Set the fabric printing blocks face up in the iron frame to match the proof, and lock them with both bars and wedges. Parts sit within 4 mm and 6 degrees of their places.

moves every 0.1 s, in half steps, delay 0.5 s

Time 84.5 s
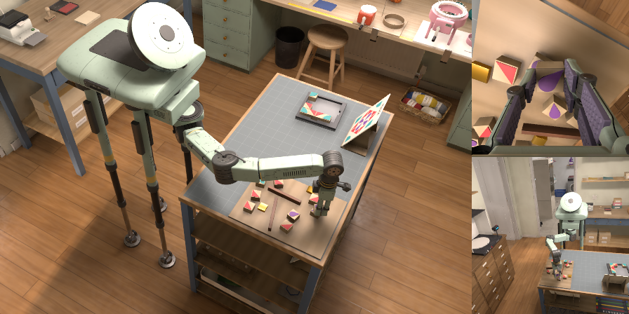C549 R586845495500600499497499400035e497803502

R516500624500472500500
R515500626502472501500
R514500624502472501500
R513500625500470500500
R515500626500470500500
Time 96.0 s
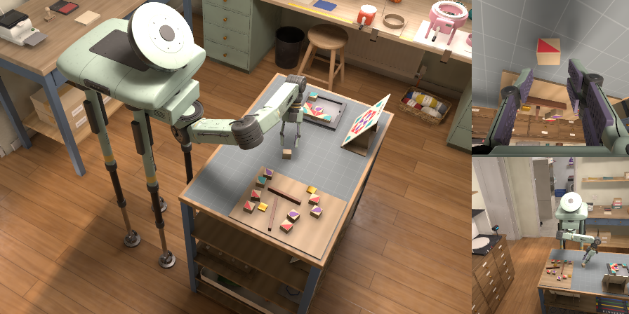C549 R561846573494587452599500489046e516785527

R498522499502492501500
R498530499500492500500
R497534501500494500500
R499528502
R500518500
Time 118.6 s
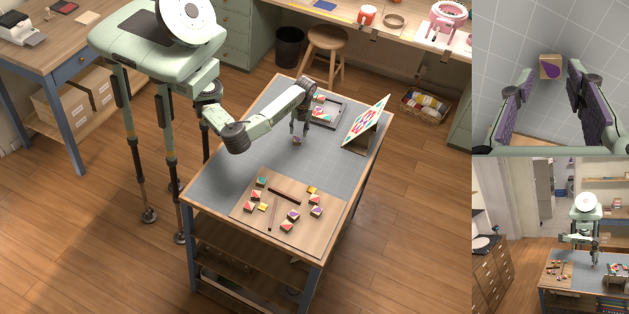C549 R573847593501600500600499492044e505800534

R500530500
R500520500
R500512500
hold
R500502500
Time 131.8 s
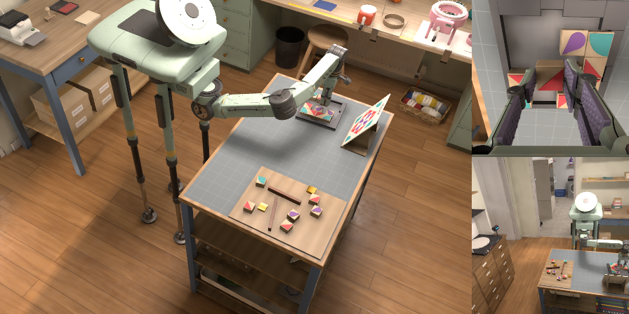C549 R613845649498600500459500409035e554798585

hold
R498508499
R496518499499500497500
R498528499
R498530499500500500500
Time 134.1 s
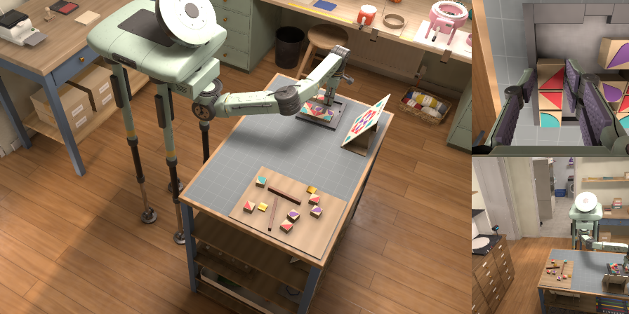C549 R617853655500600500458500409040e556801589

R440500411500498500500
R434502398e440500394
R429500394501496503500
R429500394
R429500394499498502500
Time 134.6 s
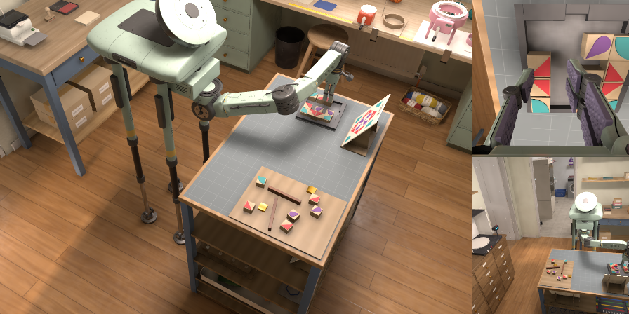C549 R612846648500600500459500409044e551797579

R427500394499498502500
R428502396499496502500
R428502392e402518429
R431500395499496504500e403524438
R429500394
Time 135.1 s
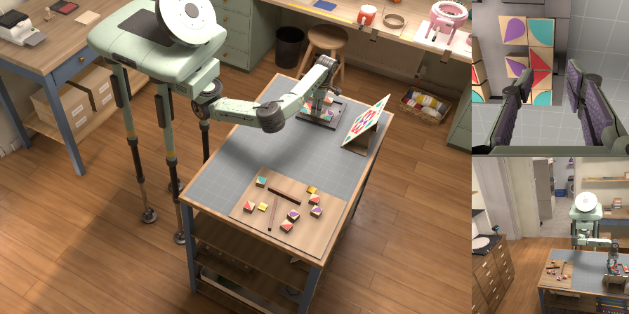C549 R594846621501600501461501408044e530797551

R429500394499498502500
R429500394499498502500
R429500394499496502500e387518473
R429502394e379498487
R428502392499498502500e383502495
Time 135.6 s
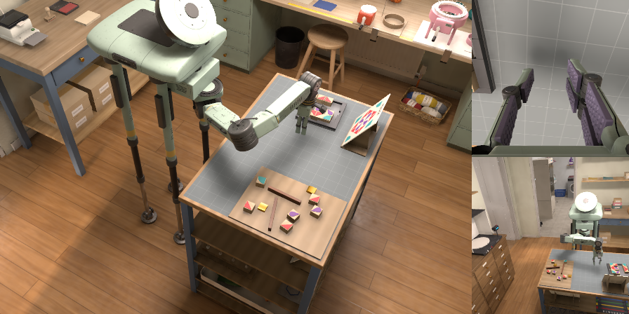C549 R575846592501600500464500407044e503801533

R430500392499498502500e385492506
R431500395500496500500e393496513
R429498394e404506515
R437500408e420490523
R446502419499498502500e437488522
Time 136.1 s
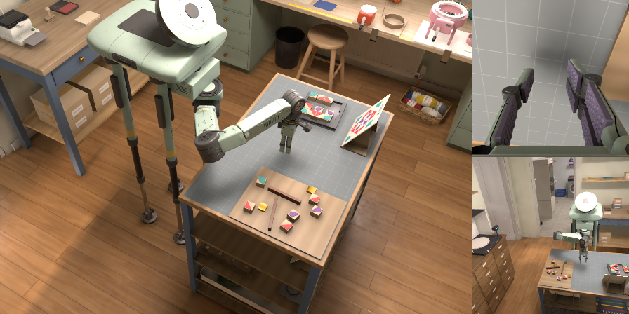C549 R555846564500600500466500406044e472805527

R464504445
R477508464
R491506484
hold
hold
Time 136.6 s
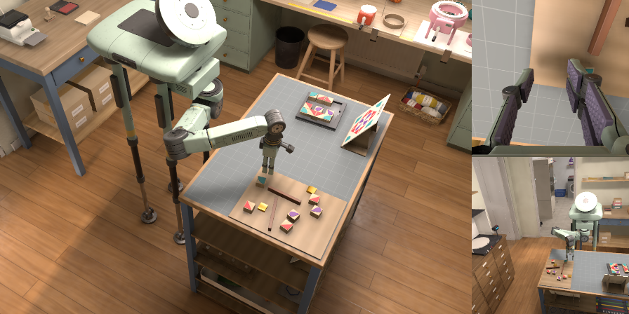C549 R537846537500600501468501405044e447804532

hold
R499510502
R499520502498500499500
R500526500
R502528501
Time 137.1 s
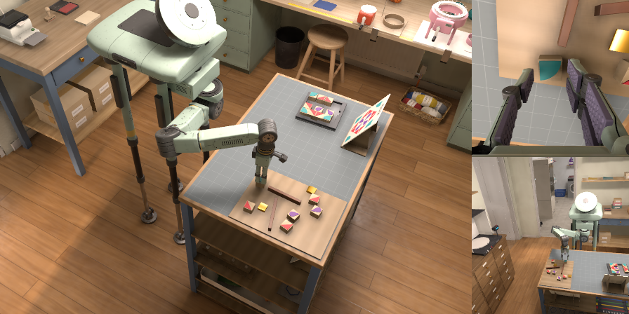C549 R533847531500600501469501405044e444805532

R500524500
R500516500
R500508500
R500504500
R500502500
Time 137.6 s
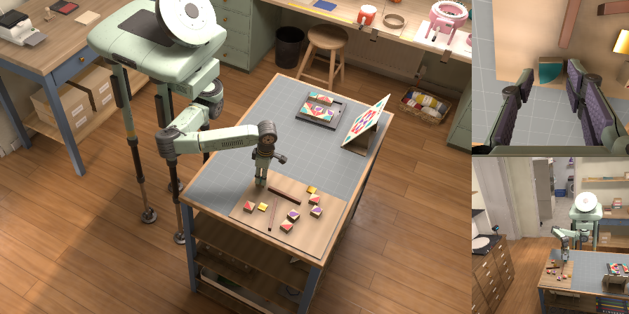C549 R533851531500600500469500405044e444807532

R500500500500500500487
R500500500
hold
hold
hold
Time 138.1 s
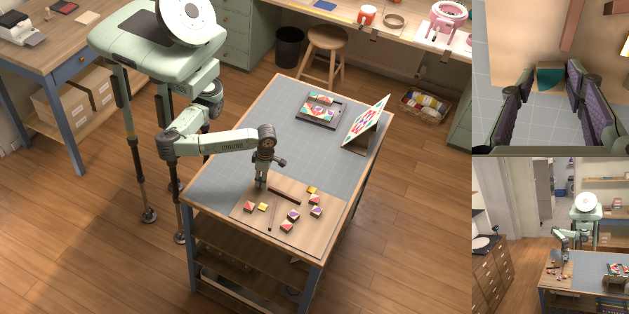C549 R533855531500600500469500405044e444809532

hold
R509492510
R519482524
R536468547
R552456569500502500500
R566462585
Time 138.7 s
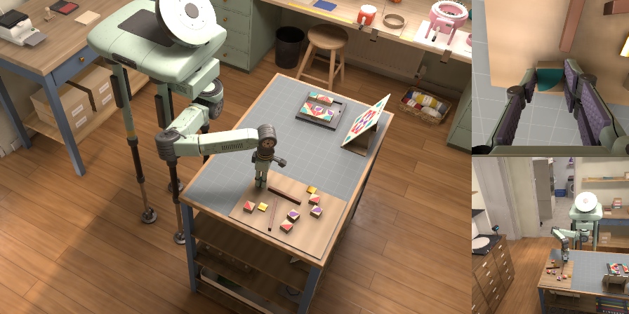C549 R533855531500600500469500405036e444809532

R574476596502502501500
R577490599502504501500
R579498600e604478501
R580500603501502498500e616506496
R577500599501502498500e615508505
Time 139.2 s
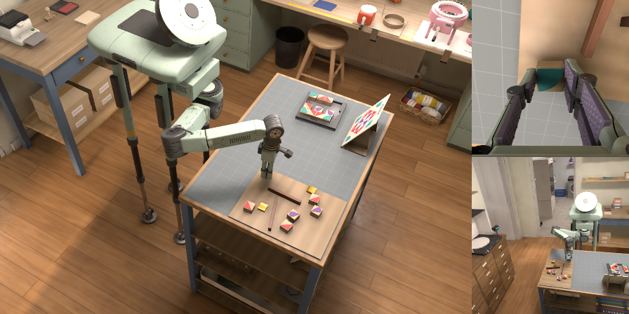C549 R540849540500600499468499405035e452803531

R577500599501502498500e613492521
R575500599501502498500e618508525
R577500601501504498500e620514534
R579502600e612500548
R579500602501502498500e606488561
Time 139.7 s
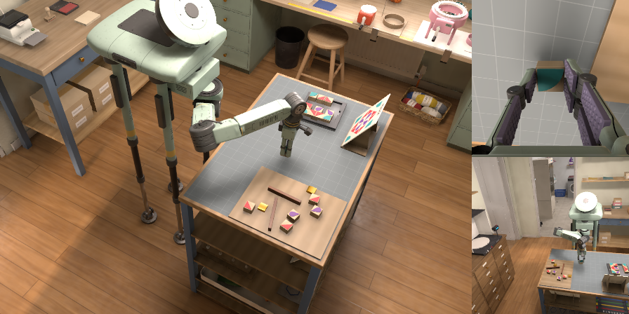C549 R563845570499600500466499406035e486796531

R577500601501502498500e599490567
R579500600501502498500
R579500600501504498500
R577500599
R578500598501502498500
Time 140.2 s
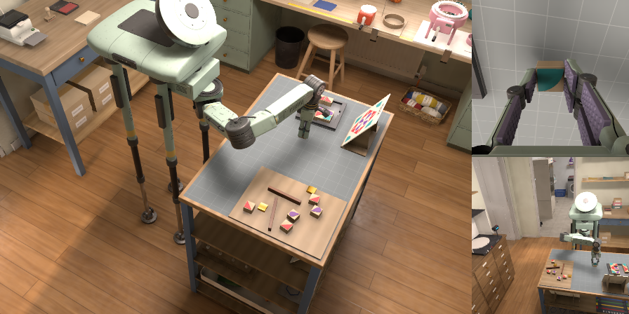C549 R584845597499600500463499407035e518796543

R582500599501502498500
R578500598
R571500589499502497500
R561500574
R543500551501502496500
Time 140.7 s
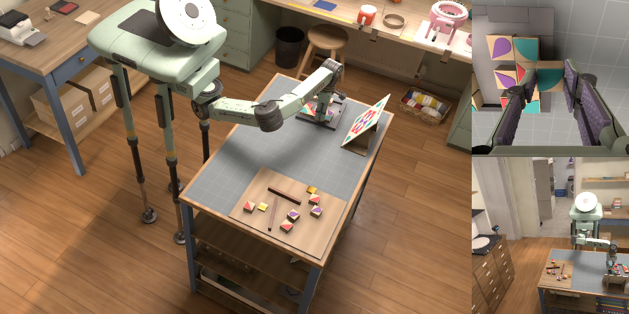C549 R603845622499600500461500408035e538795561

R526500528
R514500509
R506500502
hold
hold
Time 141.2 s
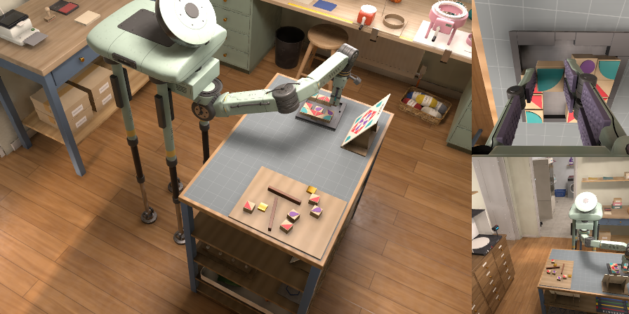C549 R624845649499600499459499409035e556798593

hold
hold
R498510499
R498520499
R500528500
R500530500
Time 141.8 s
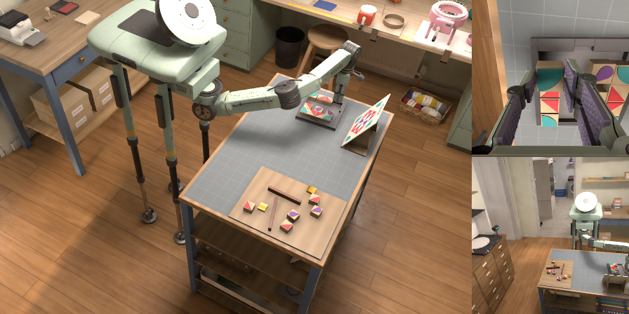C549 R626845651500600500459500409035e557799595

R500528500
R500524500
R501518503
R501512503500500500510
R501506503500500500504
hold
